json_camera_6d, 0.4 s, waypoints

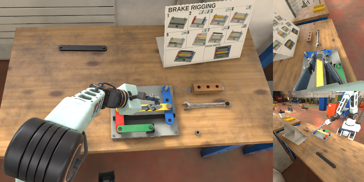R 77 47 873, 71 11 70, 23 90 -37, 23. Base. Camera 1812, 5 -40 -91
{"arm": {"position": [0.077, 0.047, 0.873], "rotation": [0.668, -0.425, -0.611, 0.229, 0.899, -0.374], "gripper": 0.023}, "base": [0.000, 0.000, 0.000]}

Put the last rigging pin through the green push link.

{"arm": {"position": [-0.060, 0.119, 0.850], "rotation": [0.680, -0.200, -0.705, -0.161, 0.898, -0.410], "gripper": 0.000}, "base": [0.000, 0.000, 0.000]}
